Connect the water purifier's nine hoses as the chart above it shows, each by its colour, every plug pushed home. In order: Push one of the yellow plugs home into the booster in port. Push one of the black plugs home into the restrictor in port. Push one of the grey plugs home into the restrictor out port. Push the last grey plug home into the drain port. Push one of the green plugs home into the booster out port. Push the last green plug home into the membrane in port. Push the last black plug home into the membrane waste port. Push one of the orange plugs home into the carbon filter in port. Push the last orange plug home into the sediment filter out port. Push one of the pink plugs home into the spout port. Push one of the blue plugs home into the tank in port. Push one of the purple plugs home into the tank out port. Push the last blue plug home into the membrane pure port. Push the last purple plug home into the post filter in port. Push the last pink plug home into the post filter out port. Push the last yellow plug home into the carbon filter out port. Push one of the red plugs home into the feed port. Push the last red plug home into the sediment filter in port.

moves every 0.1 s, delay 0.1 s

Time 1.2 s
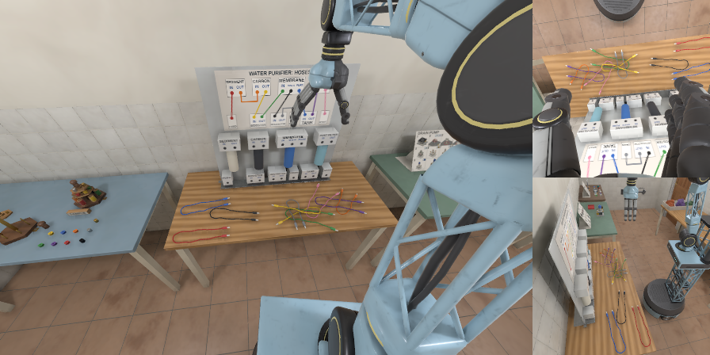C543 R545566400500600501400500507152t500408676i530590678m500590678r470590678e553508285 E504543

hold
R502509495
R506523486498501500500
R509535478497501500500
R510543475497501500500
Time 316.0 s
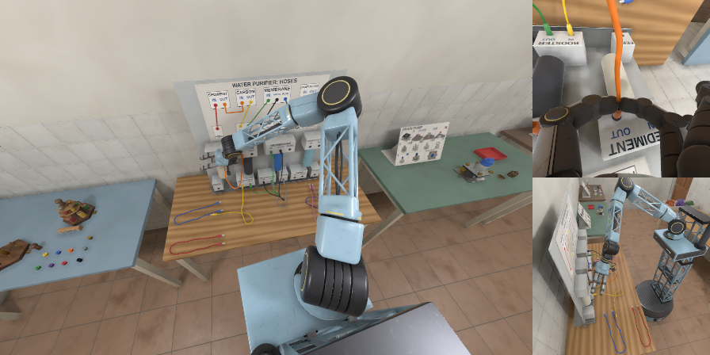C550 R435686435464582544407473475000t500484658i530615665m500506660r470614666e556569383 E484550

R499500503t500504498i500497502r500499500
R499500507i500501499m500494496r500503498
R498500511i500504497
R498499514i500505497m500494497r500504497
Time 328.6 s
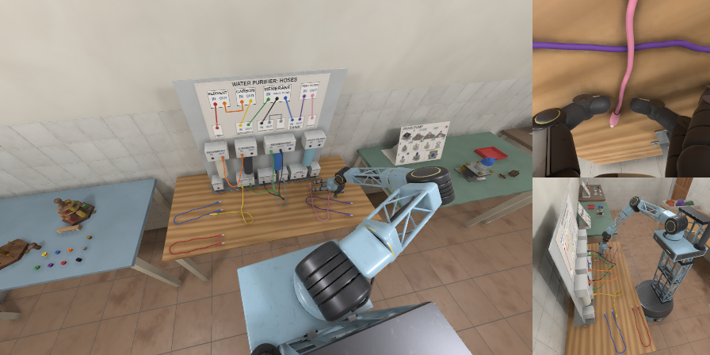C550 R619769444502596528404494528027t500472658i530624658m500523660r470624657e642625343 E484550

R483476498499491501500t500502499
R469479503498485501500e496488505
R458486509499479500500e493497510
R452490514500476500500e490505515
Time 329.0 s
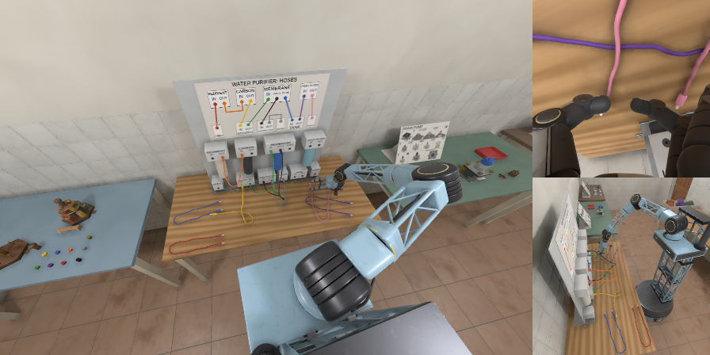C550 R614761443499596527402493519028t500472659i530623658m500523660r470624657e642618342 E484550

R453491521500479500500e487507518
R457490528501483501500e484510522
R463492530501487501500e484512521
R472496527501491501500e486512520
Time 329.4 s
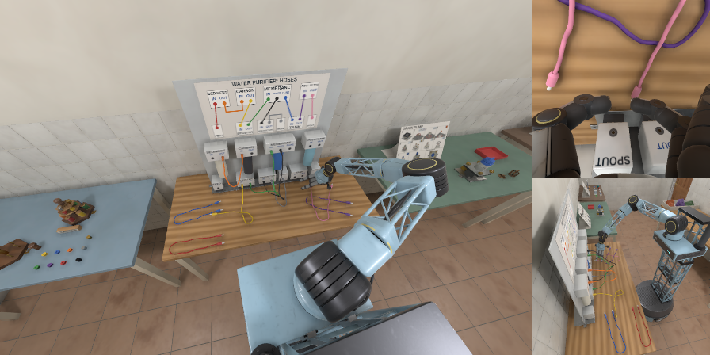C550 R592755452489596525402493484027t500473658i530623658m500523660r470624657e636621350 E484550

R483507518501495500500e489514515
R492514509501498500500
R498509503
R500502500
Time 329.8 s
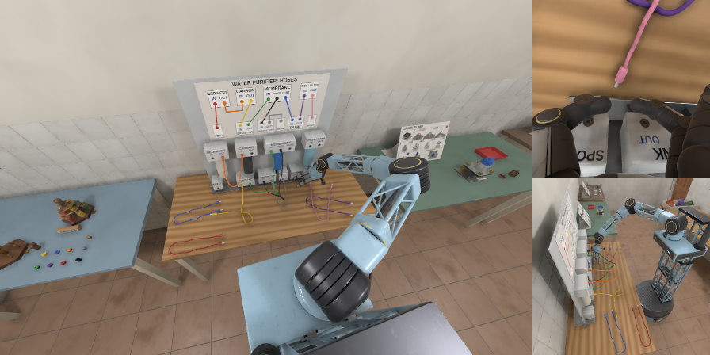C550 R583758461487596525404493475027t500473658i530623658m500523660r470625657e631626356 E484550

hold
hold
R500506493499499500500
R499513485
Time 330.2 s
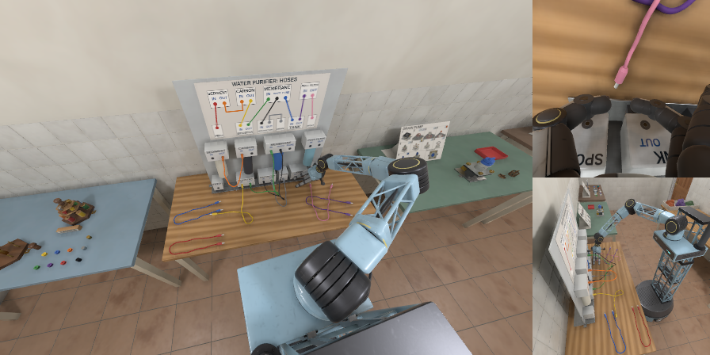C550 R583758461487596525403493475027t500473658i530623658m500523660r470625657e631627357 E484550

R499515483498499500500
R499514486498499499500
R500513491e500507500
R499513495
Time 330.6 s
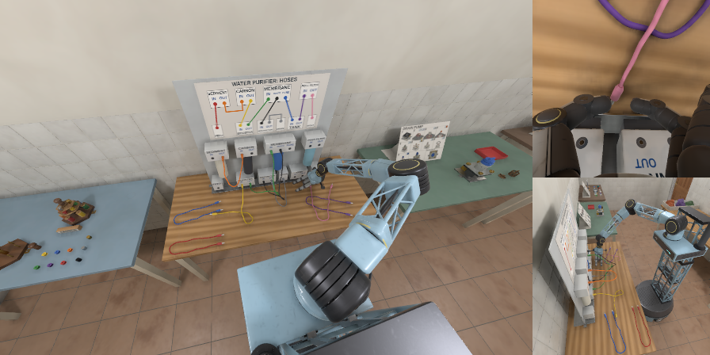C550 R583764455487596523404493473027t500473658i530623658m500523660r470625657e631628356 E484550

R500512498
R500511500
hold
R499504499
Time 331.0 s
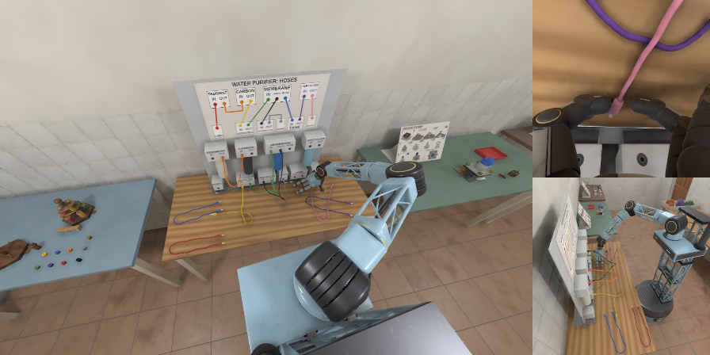C550 R583769454487597523404494473026t500474657i530623658m500523660r470625657e631632356 E484550

hold
Rt500499502
Rm500499500
Rt500503502m500495500
hold
Rt500503501m500495500
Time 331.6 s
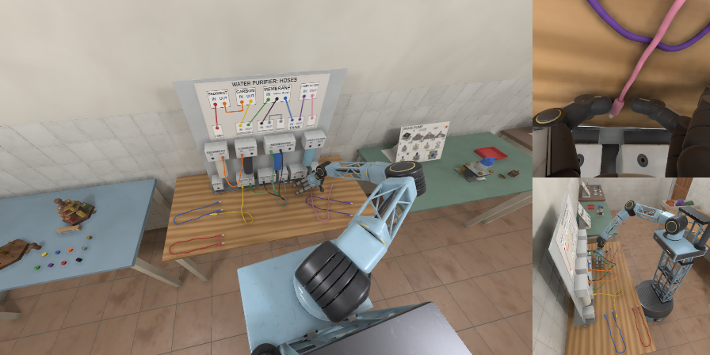C550 R583770454488597523404494473024t500475656i530623658m500522660r470625657e631631357 E484550

Rt500503501m500495500
R497504499m500495500
Rt500503501m500495500
Rt500503501m500495500
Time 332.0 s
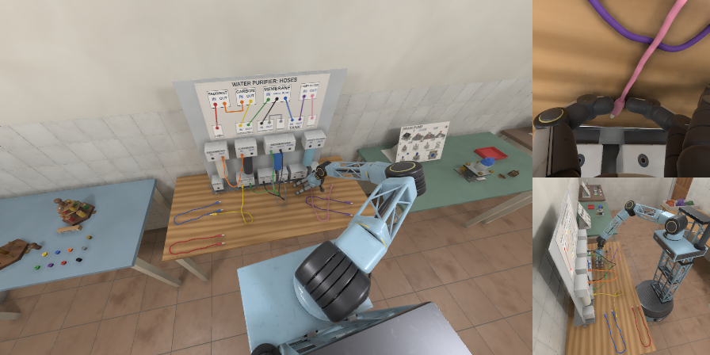C550 R583770454488597523404494473014t500478656i530623658m500516660r470625657e631631357 E484550

Rt500501500i500501499m500496498
Rt500507497i500498502m500486492r500496504
Rt500513493i500494505m500478484r500493506
Rt500515492i500491507m500476483r500493506
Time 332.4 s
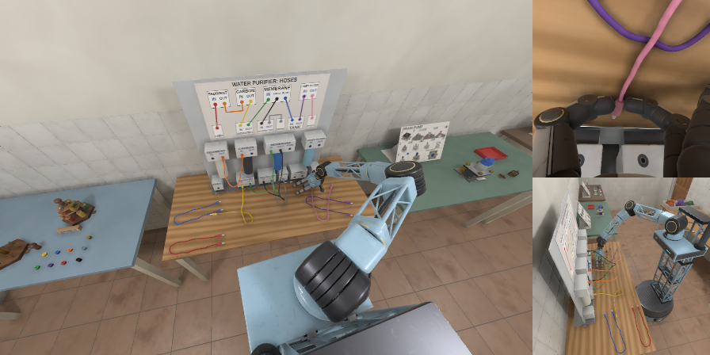C550 R583770454488597523404494473010t500479656i530623659m500513659r470624658e631631357 E484550

R498503499t500517492i500491507m500476485r500492506
Ri500491507r500492506
Rt500517491i500492506r500492506
Rr500492505
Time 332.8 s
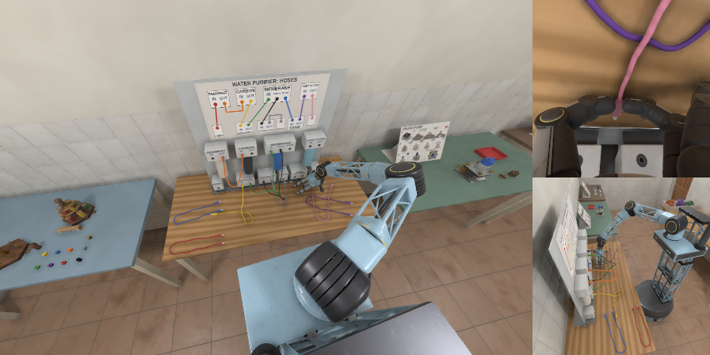C550 R583770454487597522404493473007t500480656i530616664m500511658r470615665e631632356 E484550

Ri500492505r500492505
hold
R500501499m500477486r500493504
R502492497
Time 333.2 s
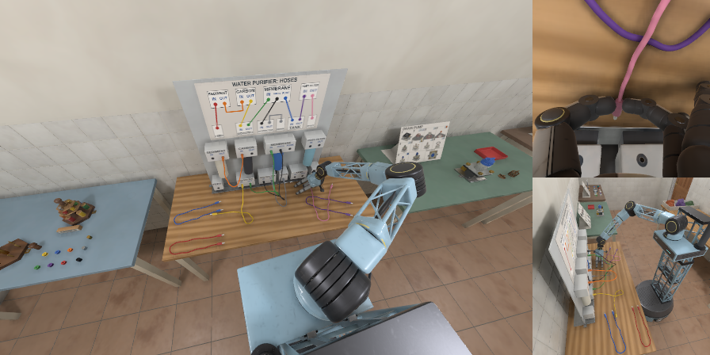C550 R583770454486597522404492473007t500481656i530615665m500511658r470606671e631632356 E484550

R507480496500499500500i500492505r500495503e509486490
R517468495497498504500i500492505r500496502e518492479
R527463497494497508500t500515491i500492505m500479487e522500472
R533469504493496511500t500517490i500492505m500476486e518517476
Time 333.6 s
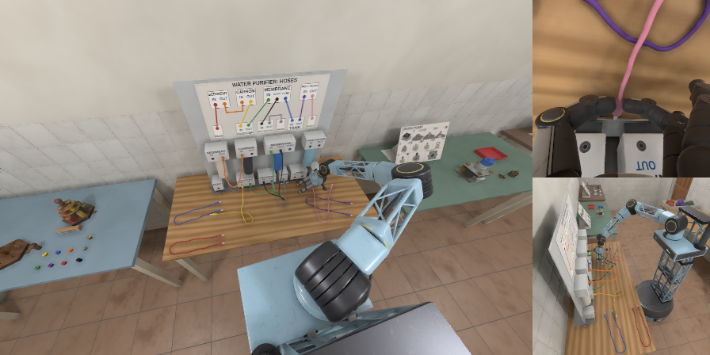C550 R585764452485597521404491472007t500481657i530608670m500511658r470600674e635629351 E484550

R531478512494495512500i500493504r500499500
R516493518496497509500i500496502r500499500
R502501522498499504500m500476485r500498500
R496504514i500499500r500497501
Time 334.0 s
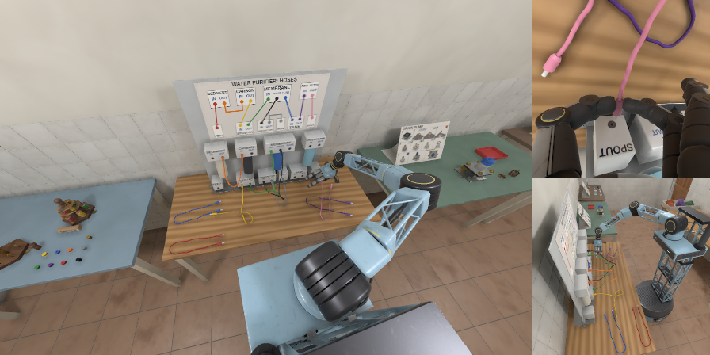C550 R597752455469594511409473468007t500481657i530599675m500511659r470597675e639636346 E484550

R498502505t500515490i500498500m500479487
Rt500512492i500497501m500483491r500497501
Rt500509495i500494502m500489495r500495502
Rt500508495m500490496r500497501
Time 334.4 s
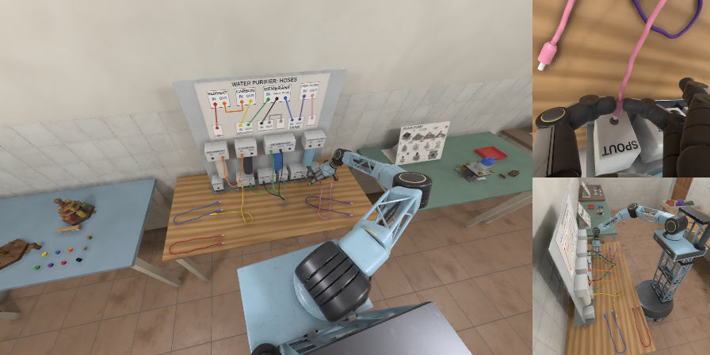C550 R597753459468594510409472468007t500481657i530596676m500511659r470594676e636639349 E484550

Ri500498501r500500501
R499499500i500501500r500502499
hold
hold
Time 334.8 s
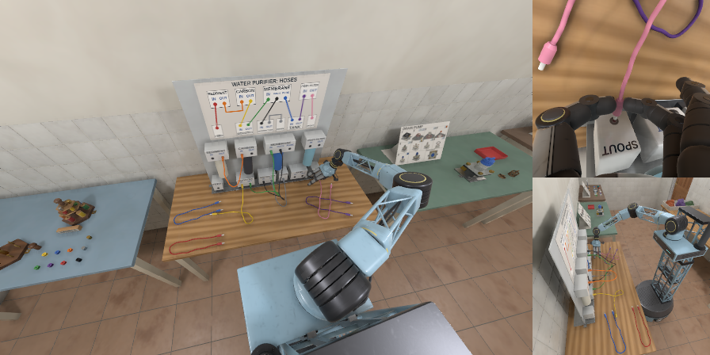C550 R597753459468594511409472468008t500481657i530593677m500512660r470593677e636638349 E484550

hold
Ri500510495m500489494r500509496
Ri500517491r500517491
Ri500517491r500517491
Ri500516490r500516490
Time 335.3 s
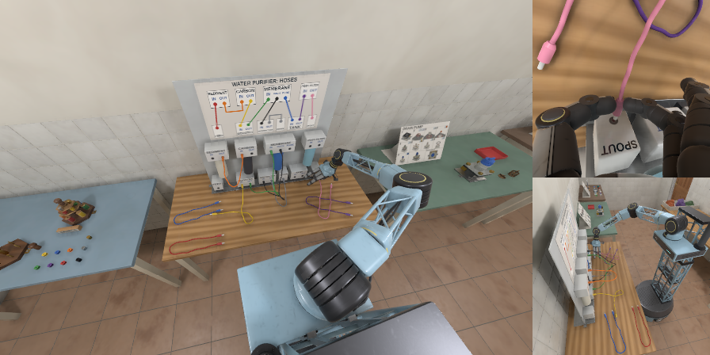C550 R597753459468594511409473468008t500481657i530602673m500512660r470601673e636638349 E484550

Ri500515488r500516489
Ri500513490r500513490
Ri500510491r500510491
hold
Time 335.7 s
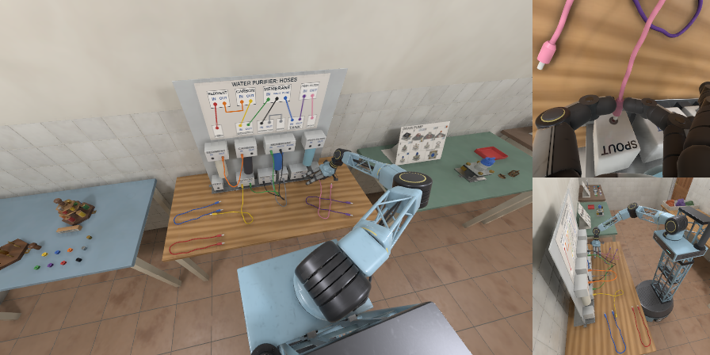C550 R597753459468594511409472468008t500481657i530620660m500512660r470621660e636638349 E484550

hold
R500501501500500503500
R499502503499501507500
R500503504498501510500
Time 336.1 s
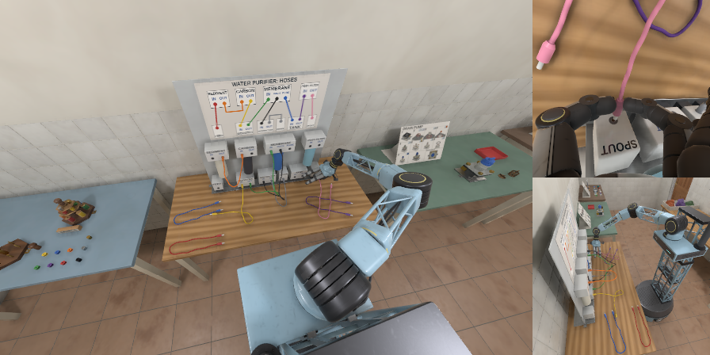C550 R597753459466594511410471468008t500481657i530626655m500512660r470626655e637639349 E484550

R499503504498501512500
R498503504498502513500
R499504504498502512500
R499504503498502510500
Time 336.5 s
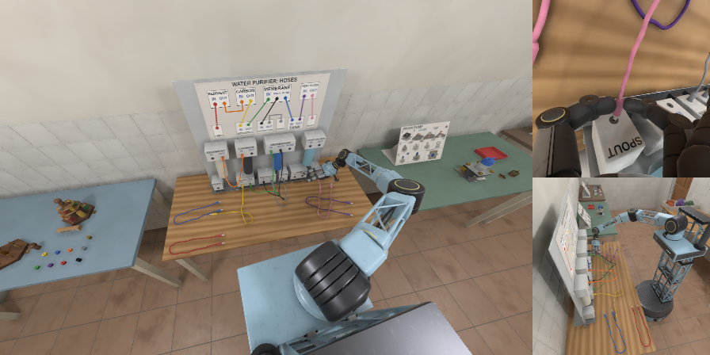C550 R596754461451587509415455471008t500481657i530626655m500512660r470626655e635650348 E484550

R499502503498501508500
R500501501
hold
hold
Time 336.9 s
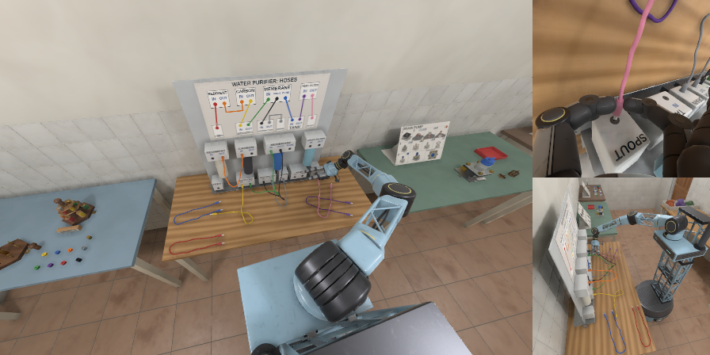C550 R595755462441581508421445474008t500481657i530626655m500512660r470626655e632657350 E484550

hold
R499500503500501500500
R498500505
R497501506500501501500
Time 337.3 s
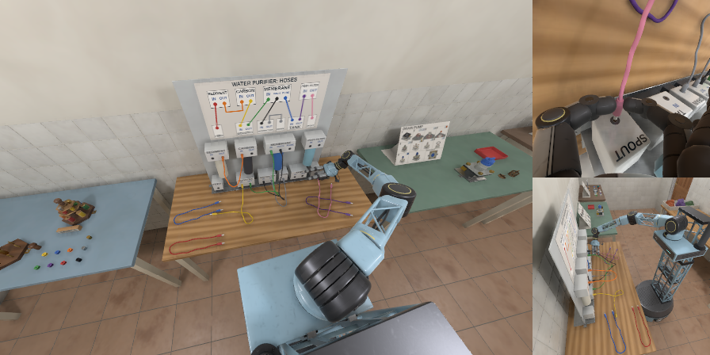C550 R595755462441581508421445474008t500481657i530626655m500512660r470626655e632657350 E484550

R496503505
R496503505500500500500e494506505
R497502505
R498502504
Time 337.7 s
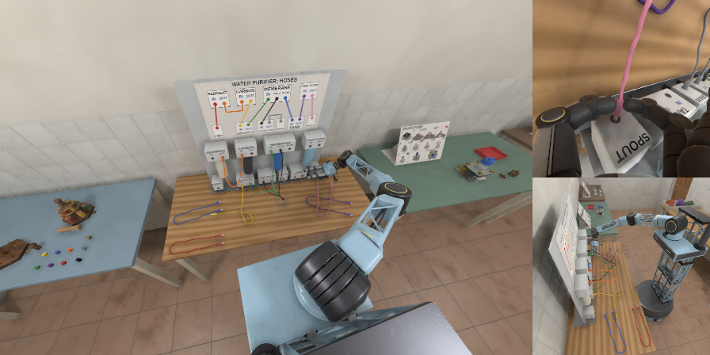C550 R594756465441580508421444475008t500481657i530626655m500512660r470626655e630658352 E484550

R498500504
R499499505
R499499506
hold
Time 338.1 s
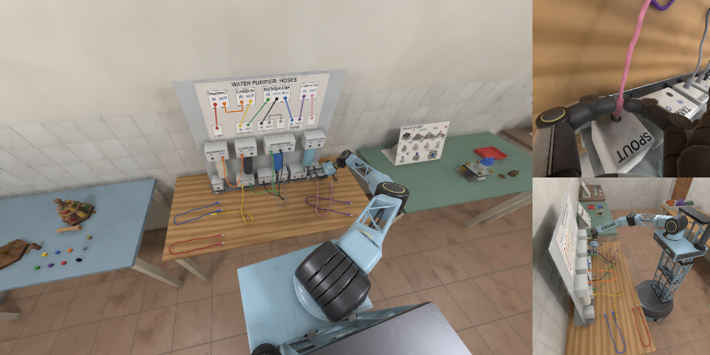C550 R594756466441580508421444475008t500481657i530626655m500512660r470626655e628659353 E484550

hold
hold
hold
R498499503
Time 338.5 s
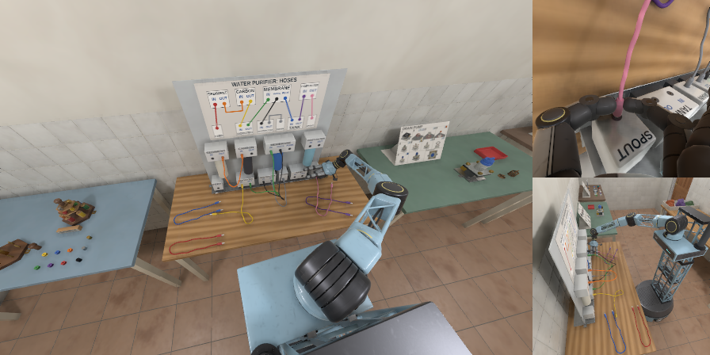C550 R594756467441580508421444475008t500481657i530626655m500512660r470626655e628659354 E484550

R498499507
R497500511
R496500512
R496500511
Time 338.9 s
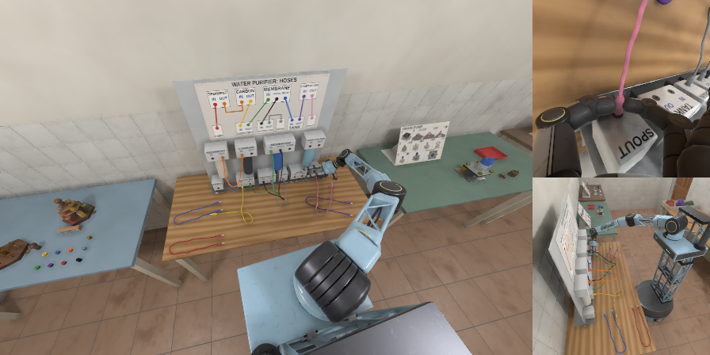C550 R594756468441580508421444475007t500481657i530626655m500512659r470626655e626659356 E484550

R496500509
hold
hold
R498501502t500506497m500492497r500500501
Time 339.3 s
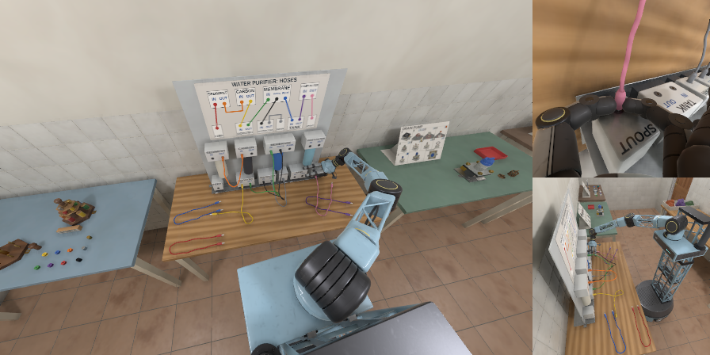C550 R593756471441580508421444475007t500481657i530626655m500511659r470626655e624659358 E484550

R499501499t500502499m500497499
R500501492t500499500m500499500r500499500
R501502485m500501500
R501503480t500499500
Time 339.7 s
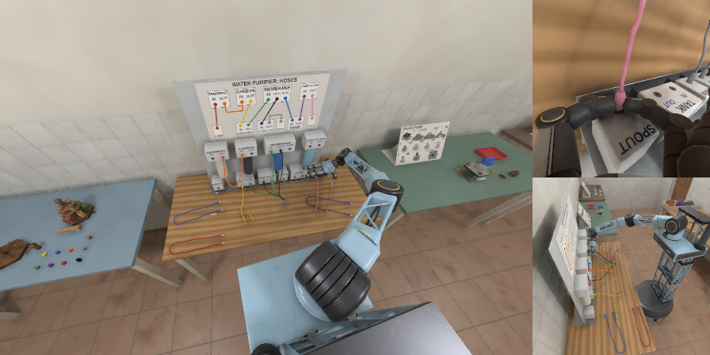C550 R594756470441580509421444475008t500480657i530626655m500512659r470627655e626659356 E484550

R502503480t500499500m500501500r500498501e516501481
R502501487t500497500m500503500r500504495e510503488
Rm500506500r500499500
Ri500499501m500506500r500502498
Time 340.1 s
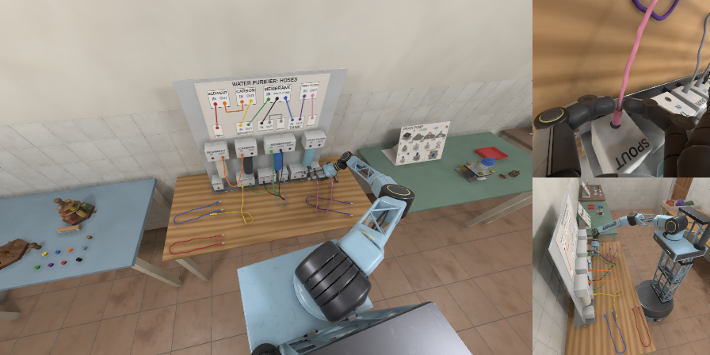C550 R594757462441580509421445475011t500479657i530626655m500513659r470619662e632659349 E484550

Rt500500501r500503498
R499500500r500506495
Ri500499501m500501501r500505496
Rt500502501r500505495
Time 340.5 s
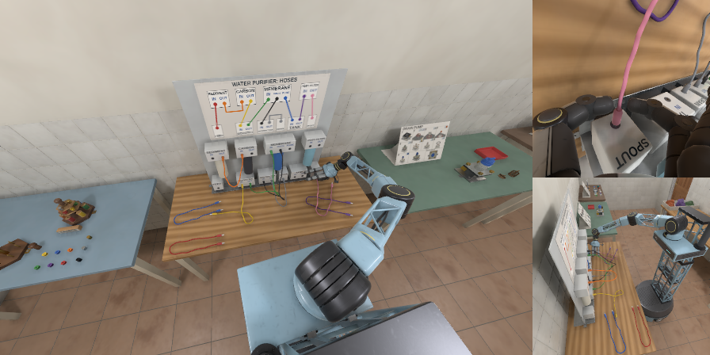C550 R594757462441580508421444475019t500477657i530625656m500519659r470619662e632659349 E484550

Rt500505500m500497500
Rt500505500m500495500
Rt500505500m500495500
Rt500504500m500495500
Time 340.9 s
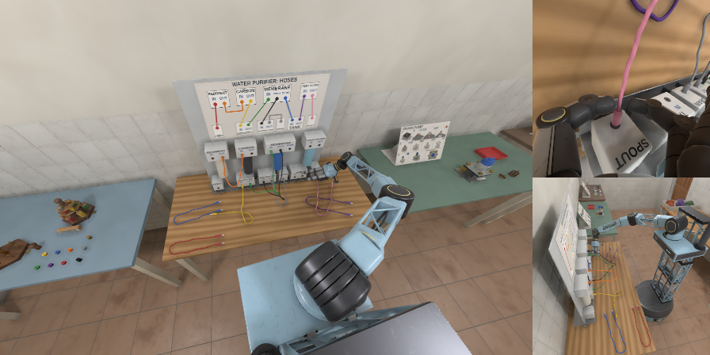C550 R594757462441580508421444475013t500480658i530625657m500517660r470620661e632659349 E484550

Rt500503500m500495500
Rt500503500m500495500
Rt500504500m500495500
Rt500504500m500495500
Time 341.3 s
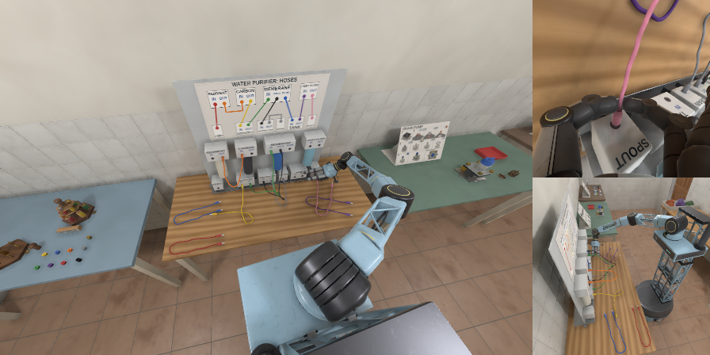C550 R594757462441580508421444475004t500484658i530625657m500512660r470619662e632659349 E484550

Rt500505499m500494499
Rt500500499m500494499
Rt500505496i500498502m500492495r500505496
Rt500512492i500496504m500482488r500501499
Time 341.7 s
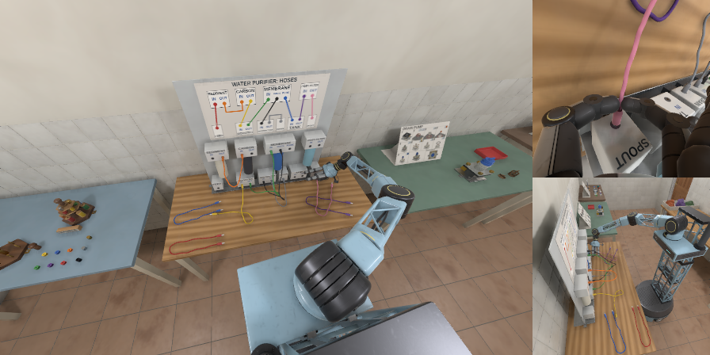C550 R594757462441580508421444475001t500485659i530625657m500510661r470619662e632659349 E484550

Rt500519488i500493506m500474480r500497502
Rt500519488i500492506m500473480r500493505
Ri500492506r500494505
Rt500514491i500492506m500480486r500496503
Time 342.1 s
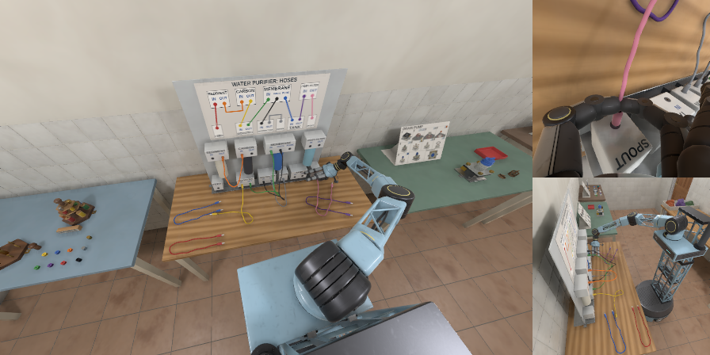C550 R594757462441580508421444475000t500488657i530618662m500506659r470613667e632659349 E484550

Rt500511494i500492505m500484490r500496503
Rt500508496i500492505m500488494
R500500503i500492505m500488493r500497502
R499500507i500492505
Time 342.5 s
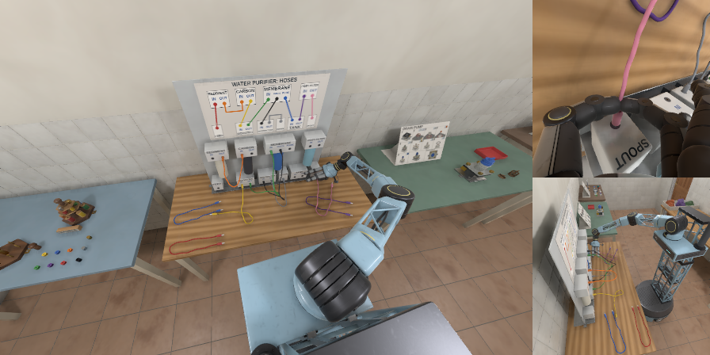C550 R594757462441580508421444475000t500488658i530609669m500506659r470607671e632659349 E484550

R497500510t500510494i500492505m500486491r500501499
R497499512t500511493i500491504m500483489
R496499514t500513492m500481487
R496499514t500515491i500495502m500478485r500498501
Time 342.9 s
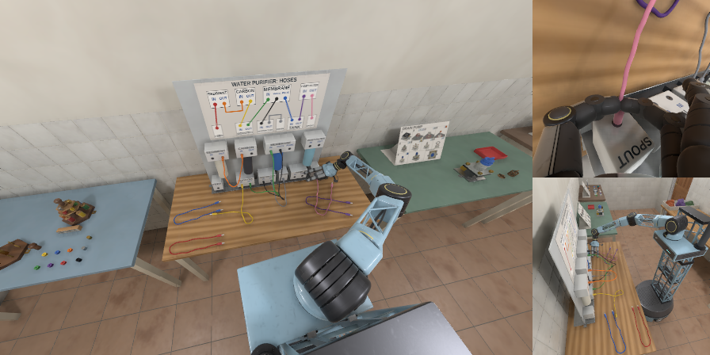C550 R594757465441580508421444475000t500488658i530599674m500507660r470606671e630659352 E484550

R496499513t500516490m500476483r500496502
R496499513t500517488m500474481
R495498513t500517489r500496502
Rr500496502
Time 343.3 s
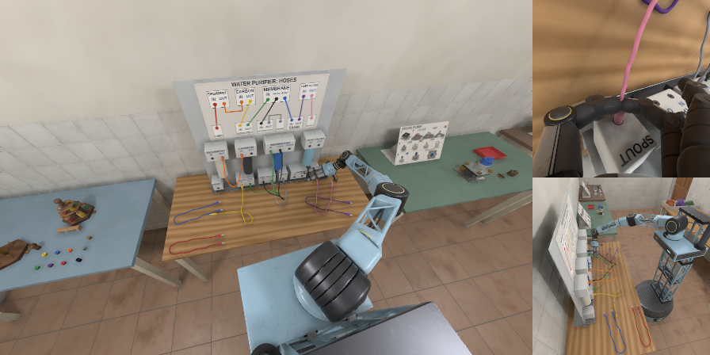C550 R594757466441580509421444475000t500489657i530595676m500507659r470604672e629660353 E484550

Rr500496502
Rr500496502
R495498510t500513491i500505498m500479485r500502499
R496498506t500500497i500517491m500496495r500514492
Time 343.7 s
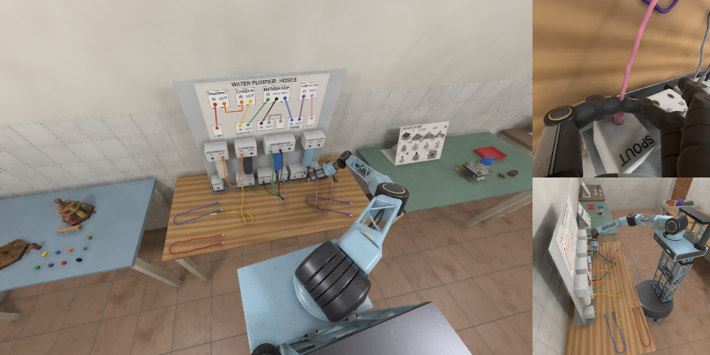C550 R594757466441580509421444475000t500489657i530594676m500507659r470599675e629660353 E484550

R498499503t500489501i500519489m500513500r500516490
R498498499t500486502i500520487m500517501r500515490
R502493493t500485503i500517487m500517502r500511492
R509487485499500499500t500488502i500511491m500510502r500511491
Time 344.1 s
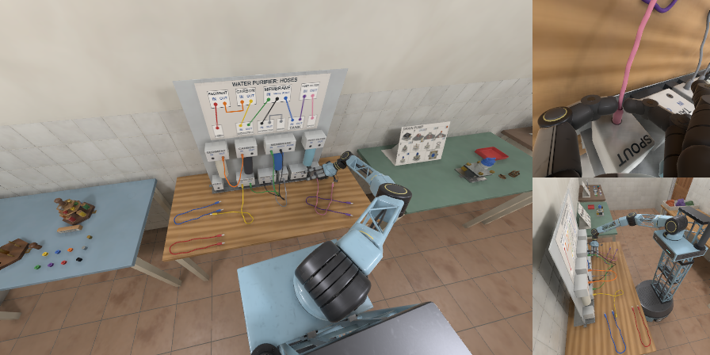C550 R594757465441580509421444475006t500483657i530610668m500513658r470612667e630659351 E484550

R510484476499501496500t500496500i500507495m500503501e524483475
R501487467499502493500t500501499m500499500e529475469
R491490463500503492500
R485491460499504491500
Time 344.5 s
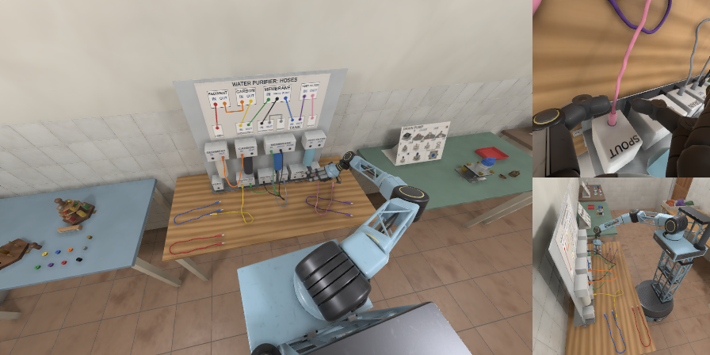C550 R596752455446584509417449477029t500472658i530625657m500525660r470624658e640651341 E484550

R481494457498504491500
R477496455498505490500e511454488
R474498452498505489500
R471499451498505489500e497447504
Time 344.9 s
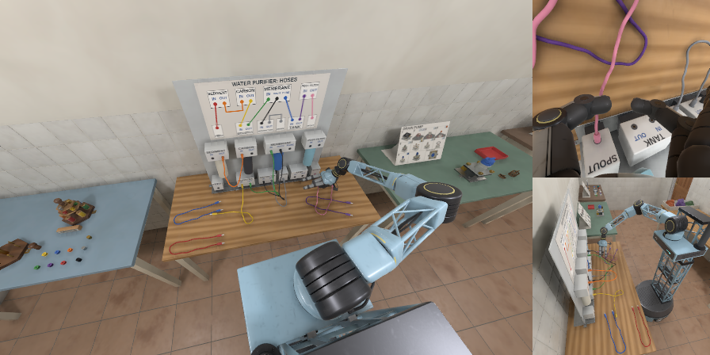C550 R589749436460591512409462484027t500474658i530625657m500524660r470625657e648632332 E484550

R470501454498505491500
R471502457498505492500
R472504460498505493500e480462522
R471506464499505494500e482475520
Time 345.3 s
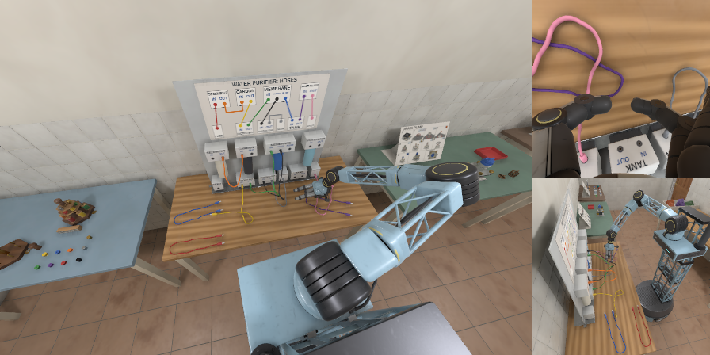C550 R577750419473596513404474492027t500474658i530625657m500524660r470625657e644609337 E484550

R470507465500504495500e486489516
R468508465500504496500e493504511
R467509466501504496500e499518507
R462511465502504497500e502533505
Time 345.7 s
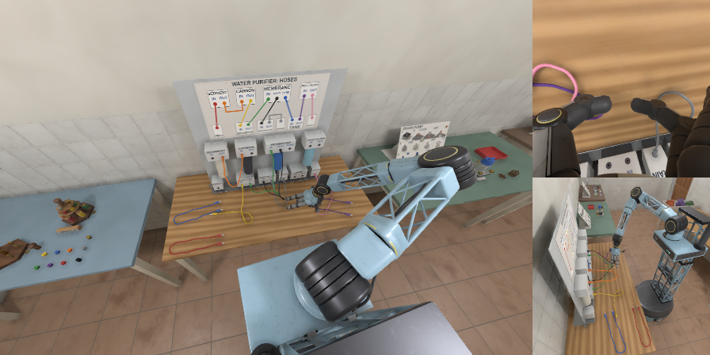C550 R563753401484598514401484500027t500474658i530625657m500524660r470625657e639603344 E484550

R455513464502505497500e503546506
R451512466503505497500e497553511
R448510470504505498500
R445507476503505498500e480553524
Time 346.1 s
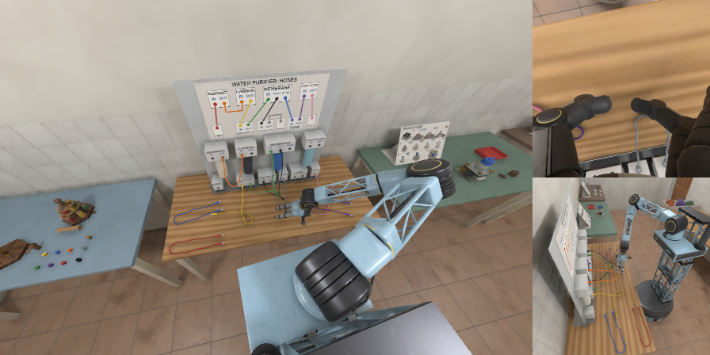C550 R544759386490598518401488506027t500474658i530625657m500524660r470625657e639621347 E484550

R442503482503505498500e470550531
R440500489503505498500e460545537
R439497497503505498500e452537541
R439495504502505498500e446531541
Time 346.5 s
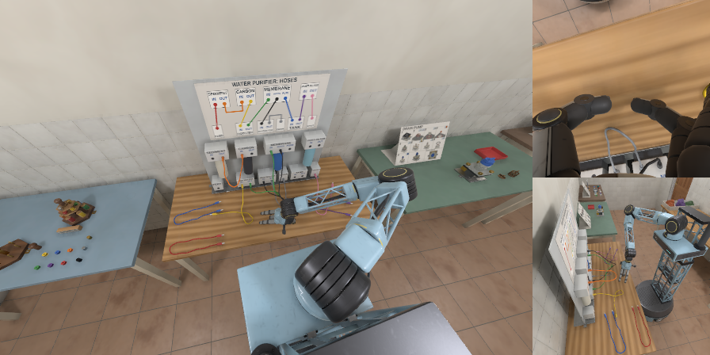C550 R519760379494597524401490514027t500474658i530625657m500524660r470625657e627643360 E484550

R440495510503505498500e443528538
R441496513503505498500e441525534
R441497515503505498500e439521531
R441499518504505499500e437518527
